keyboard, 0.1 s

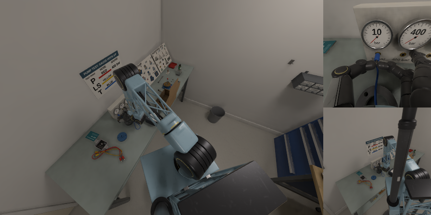R -421 935 595, -84 41 36, 42 8 90, 1, tips 0 -15 159, 30 95 176, 0 9 159, -30 103 173. Base. Camera 987, 0 80 60, 100 0 0

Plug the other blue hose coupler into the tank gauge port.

> w1 x1
